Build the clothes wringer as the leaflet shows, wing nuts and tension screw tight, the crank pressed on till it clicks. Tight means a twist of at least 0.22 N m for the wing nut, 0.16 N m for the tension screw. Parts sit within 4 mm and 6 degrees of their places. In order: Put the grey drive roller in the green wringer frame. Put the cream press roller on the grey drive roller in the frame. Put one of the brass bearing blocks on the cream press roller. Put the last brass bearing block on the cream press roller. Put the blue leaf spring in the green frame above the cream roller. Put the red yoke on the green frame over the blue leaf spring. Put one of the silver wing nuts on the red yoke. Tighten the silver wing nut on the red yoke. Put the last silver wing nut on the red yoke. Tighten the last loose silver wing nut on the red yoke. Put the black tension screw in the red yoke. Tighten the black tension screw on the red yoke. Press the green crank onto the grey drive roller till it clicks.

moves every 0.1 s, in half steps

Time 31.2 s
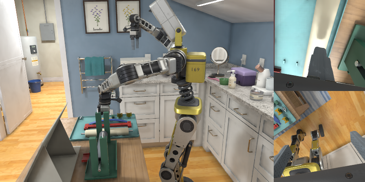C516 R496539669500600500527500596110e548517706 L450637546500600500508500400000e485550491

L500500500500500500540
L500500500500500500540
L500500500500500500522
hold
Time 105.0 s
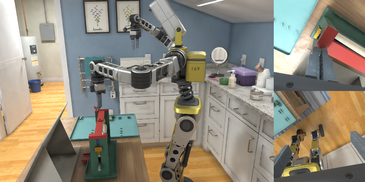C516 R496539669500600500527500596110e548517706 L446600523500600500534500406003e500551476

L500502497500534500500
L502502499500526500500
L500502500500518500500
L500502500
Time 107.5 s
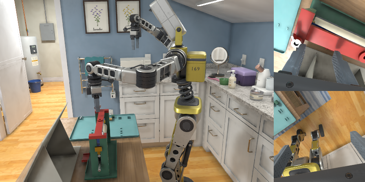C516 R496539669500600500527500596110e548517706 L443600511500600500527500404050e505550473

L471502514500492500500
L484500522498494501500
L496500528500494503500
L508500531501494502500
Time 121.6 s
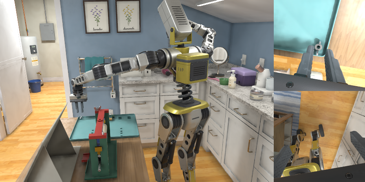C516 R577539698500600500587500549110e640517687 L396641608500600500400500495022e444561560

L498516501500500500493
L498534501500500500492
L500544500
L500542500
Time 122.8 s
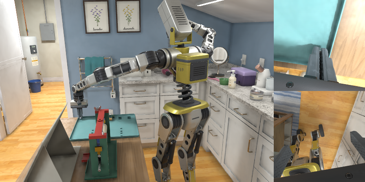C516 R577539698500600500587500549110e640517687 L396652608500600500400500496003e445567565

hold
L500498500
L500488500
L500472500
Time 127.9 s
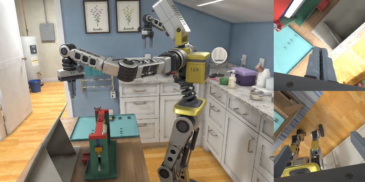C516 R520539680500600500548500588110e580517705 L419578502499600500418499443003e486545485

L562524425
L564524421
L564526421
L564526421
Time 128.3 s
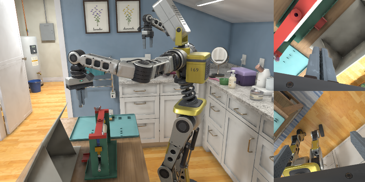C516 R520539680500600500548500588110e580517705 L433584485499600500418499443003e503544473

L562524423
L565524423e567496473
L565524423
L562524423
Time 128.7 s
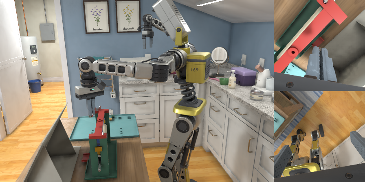C516 R520539680500600500548500588110e580517705 L447590468499600500418499443003e519543467

L561524424
L557522429
L543518447
L528510467
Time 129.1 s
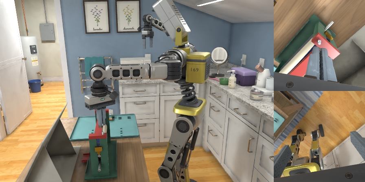C516 R520539680500600500548500588110e580517705 L459595453499600500418500443003e531541466

L513504483e509508499
Le502510499
hold
hold
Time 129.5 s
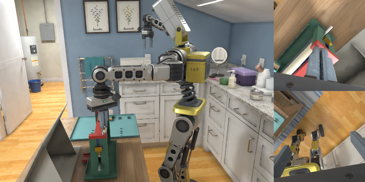C516 R520539680500600500548500588110e580516705 L461595450500600500418500443003e532542465

hold
hold
L498508501
L498516501
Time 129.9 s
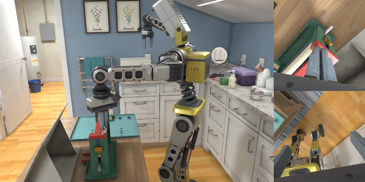C516 R520539680500600500548500588110e580516705 L461596451500600500418500443003e532542465

L500518500
L500514500
L500510500
L500508500
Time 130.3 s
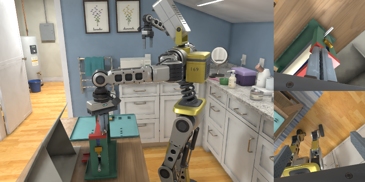C516 R520539680500600500548500588110e580516705 L461599451500600500418500443003e532542465

L500504500502506499500
L498502501502514499500
L497502500500522500500
L497502500500530500500
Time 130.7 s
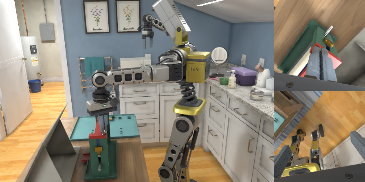C516 R520539680500600500548500588110e580516705 L461599450500600500411500454003e531542465

L497502500500536500500
L496502501500538500500
L496502501500538500500
L496502501500538500500
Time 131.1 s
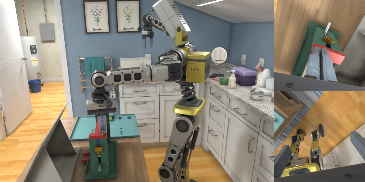C516 R520539680500600500548500588110e580516705 L460599450500600500402500480003e531542466

L496502501500538500500e496506501
L496502501500538500500
L496502501500538500500
L496502501502534499500
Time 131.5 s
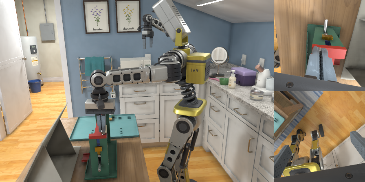C516 R520539680500600500548500588110e579517705 L459599450500600500400500508003e530542466

L497502502500526500500
L497502502500518500500
L498502501
hold
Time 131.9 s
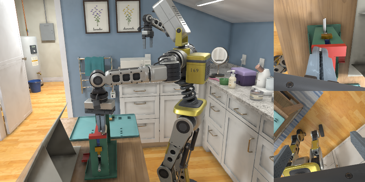C516 R520539680500600500548500588110e579517705 L459599450500600500402500519003e529542466

hold
L498502501500500500540
L498502501500500500540
L500502500500500500536
hold
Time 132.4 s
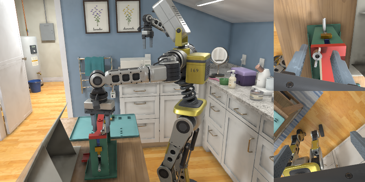C516 R520539680500600500548500588110e579517705 L458600450500600500402500520051e529542466

hold
hold
L502500506
L505500516
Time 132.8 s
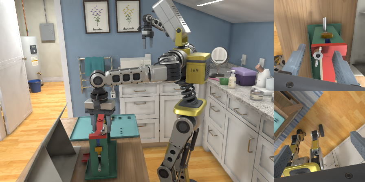C516 R520539680500600500548500588110e579517705 L459600451500600500402500519051e529542466

L493500510500498500500
L471498491500496500500
L460500482500496500500
L465502483500494500500
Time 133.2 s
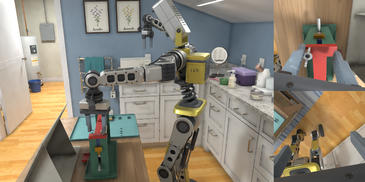C516 R520539680500600500548500588110e579517705 L453600450500600500401500517051e524542466

L473500493500494500500
L473500507500494500500
L475500520
L482500530500496503500
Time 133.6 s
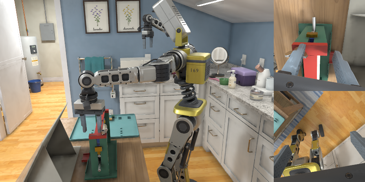C516 R520539680500600500548500588110e579517705 L449600451501600500401501513051e518543468

L493500535500494503500
L504500536501494502500e516506495
L515500534503494500500
L522500521500492500500
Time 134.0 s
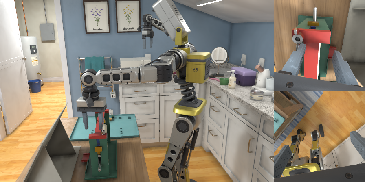C516 R520539680500600500548500588110e580517705 L450600458500600500400500508050e521544467

L526500506500492500500
L528500494502494499500
L526500481502494499500
L520500470500494500500
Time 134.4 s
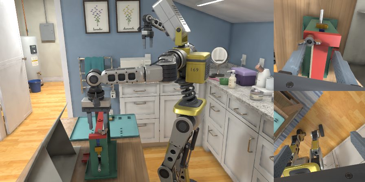C516 R520539681500600500548500588110e580517705 L455600456499600500400499504050e526543466

L510500463499494498500
L499500458499494498500
L487502462499494498500
L480502475500496500500
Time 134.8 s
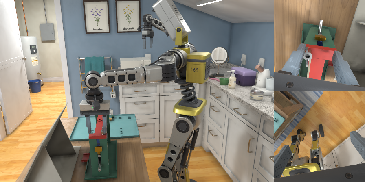C516 R520539680500600500548500588110e580517705 L454600449500600500400500499051e524543466

L475500489500496500500
L472500503498494501500
L472500516498494501500
L477500526501494502500
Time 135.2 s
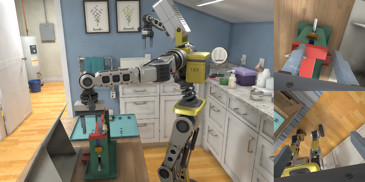C516 R520539680500600500548500588110e580517705 L449600450501600500400500495051e519543467

L489500533501494502500
L498500538500496500500
L507500534500496500500e516506495
L519500523500494500500
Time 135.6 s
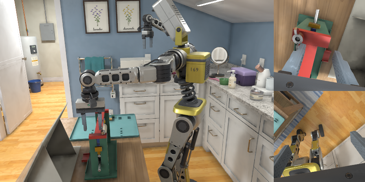C516 R520539681500600500548500588110e580517705 L449600456500600499400500491050e520543467

L527500510502492499500
L529500499502494499500
L527500486500494500500
L523500474500494500500
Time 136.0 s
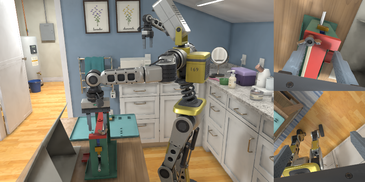C516 R520539681500600500548500588110e580517705 L454600455499600500401499487050e526543466

L517500465502494499500
L507500458499494498500
L493500460499494498500
L483500470500494500500
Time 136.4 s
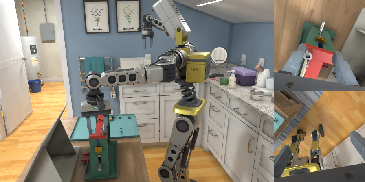C516 R520539680500600500548500588110e580517705 L455600448500600501402501482051e525543466

L477500485498494501500
L473500497498496501500
L471500511498496501500
L474500522498494501500
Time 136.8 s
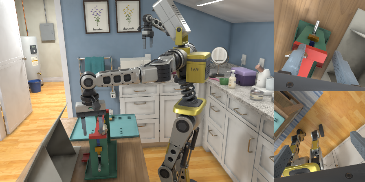C516 R520539680500600500548500588110e580517705 L450600448500600500403500478051e519543467

L482500530500494500500
L491500536501494502500
L497500540501494502500
L511500532500494500500
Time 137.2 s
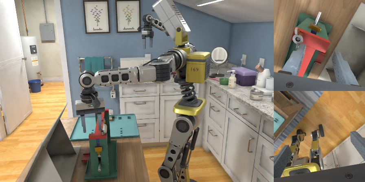C516 R520539681500600500548500588110e580517705 L449600455500600499404500474050e519543467

L523500515501494502500e530504493
L530500500503494500500
L530500490502494499500
L528502480500494497500
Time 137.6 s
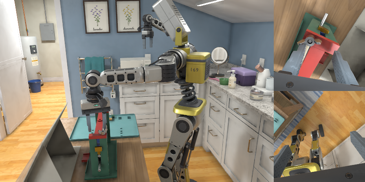C516 R520539680500600500548500588110e580517705 L454600455500600500405500470050e525543466

L522502469499494498500
L512502459499494498500
L502500459500494500500
L491500467500494500500
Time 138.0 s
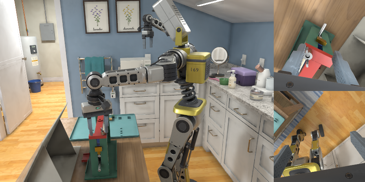C516 R520539680500600500548500588110e580517705 L456601447500600500406500465051e526543466

L480500482500494500500
L473500493
L469500505498496501500
L471502518498494501500
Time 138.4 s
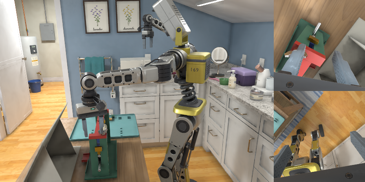C516 R520539680500600500548500588110e580517705 L451601446500600500408500461051e520543467

L478502528500494500500
L486500535501494502500
L491500539501494502500
L508500531500494500500e516504495
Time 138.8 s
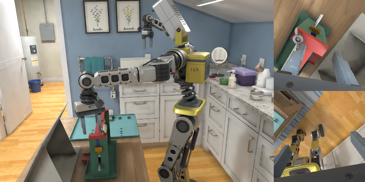C516 R520539680500600500548500588110e580517705 L449601453501600499409500458050e519543468

L520500520501494502500
L527500507501494502500
L531500495502494499500
L531500482502494499500
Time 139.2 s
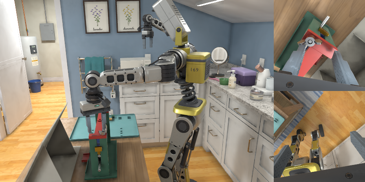C516 R520539680500600500548500588110e580517705 L454601454499600500411500454050e525543466

L530500483502494499500
L531500495499496498500
L524500505
L509500506
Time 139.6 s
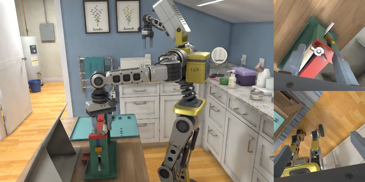C516 R520539680500600500548500588110e580517705 L459601453500600500412500452051e530542466

hold
hold
hold
L500500500500500500470
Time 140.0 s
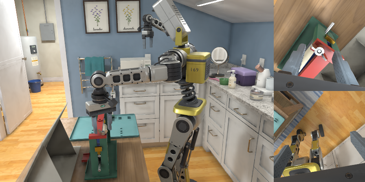C516 R520539680500600500548500588110e580517705 L459601453500600500412500452051e530542466

hold
hold
hold
L501500502500508500500
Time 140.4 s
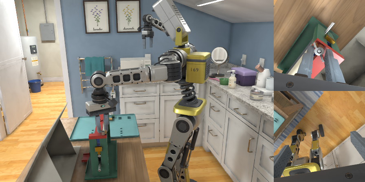C516 R520539680500600500548500588110e580517705 L459601453500600500412500452021e530542466

L500500500500520500500
L500500500500538500500e500504500
L500500500500560500497
L500500500502578499496
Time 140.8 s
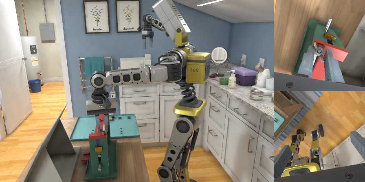C516 R520539680500600500548500588110e579517705 L459601453500600500401500487018e530542466

L500500500502586499500e500504500
L500500500500586500500
L500500500500584500500
L500500500500570500500
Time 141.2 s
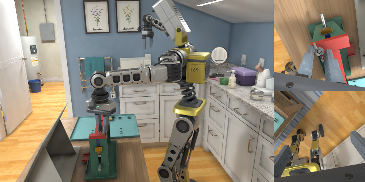C516 R520539680500600500548500588110e580517705 L459601453500600500412500548020e530542466

L500500500500548500500e502508499
L500500500500528500515
L500500500500514500497
L500500500500506500490
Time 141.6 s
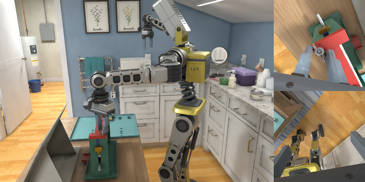C516 R520539680500600500548500588110e580516705 L459601453500600500422500562023e530543466

L500500500500502500493
hold
hold
L500500500500502500497
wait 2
L500500500500508500500
L500500500500516500500
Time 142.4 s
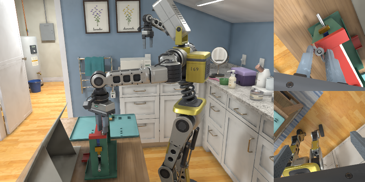C516 R520539680500600500548500588110e580516705 L459601453500600500423500564023e530543466

L500500500500520500506
L498500501500520500500
L498500501500514500500
hold
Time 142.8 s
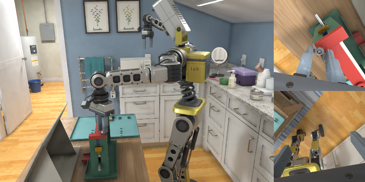C516 R520539680500600500548500588110e580516705 L459601453500600500429500571023e530543466

hold
hold
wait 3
L497500502500504500515
L497500502500504500510
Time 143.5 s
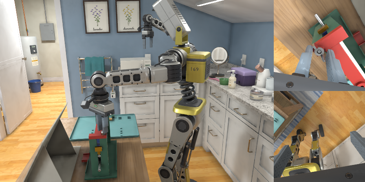C516 R520539680500600500548500588110e580516705 L459601453500600500430500571038e530543466

L500500500
hold
L502490499
L502476499
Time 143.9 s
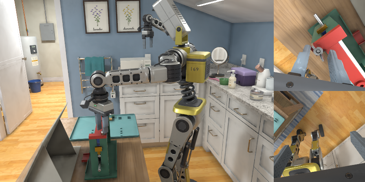C516 R520539680500600500548500588110e580516705 L459600453500600500431500572033e530543466

L500470520500498500500
L498472556500492500500
L497478584500486500505
L496488600500482500500e496504501
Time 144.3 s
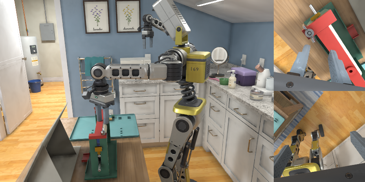C516 R520539680500600500548500588110e580516705 L459594464500600500427500568038e531542466

L495496605500482500500e484508502
L493496606502482499500e475502503
L493496606502482499500e466500505
L493496606500482500500e462504505
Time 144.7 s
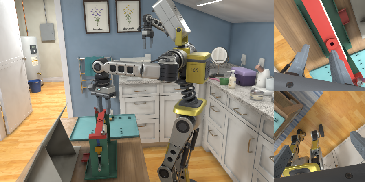C516 R520539680500600500548500588110e580517705 L457593488500600499418501557038e526542466

L493496606501482502500e453506510
L493498606503482500500
L492502605502482499500
L489506604500482500500
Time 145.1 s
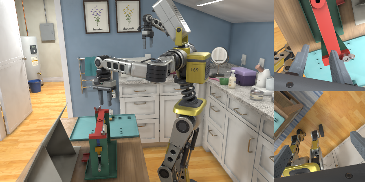C516 R520539680500600500548500588110e580517705 L456593511500600500411500546038e514544469

L485512605500482500500
L482518605502482499500
L480522601503482500500
L477528598501482502500
